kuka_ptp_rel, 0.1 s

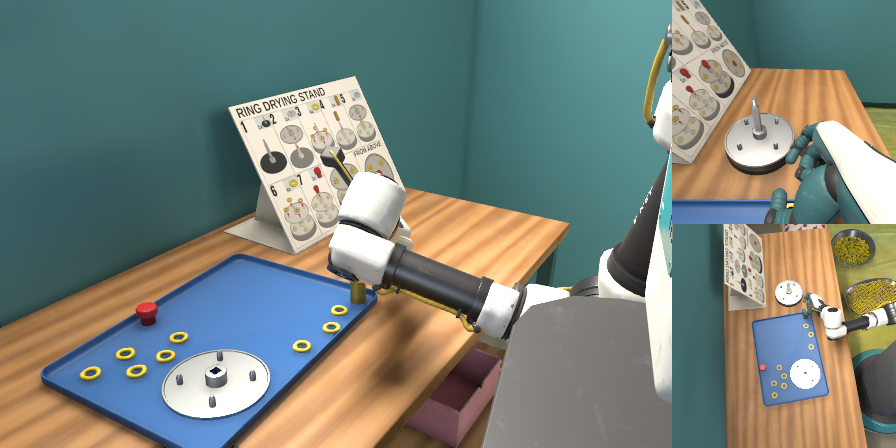R joints 6 14 101 -35 -91 123, 440 -440 79, 54 -26 -80, -42 -91 1, 18, tips 17 24 106, 17 70 107, 6 43 74, -10 40 66, -21 39 60. Torso joints 356. Base. Camera 137 380 502, 36 -85 -39, -92 -39 0

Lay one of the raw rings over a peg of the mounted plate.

PTP_REL {A1 0.87, A2 -2.40, A3 0.41, A4 -0.76, A5 -1.64, A6 -4.44}
GRIP(18.1)
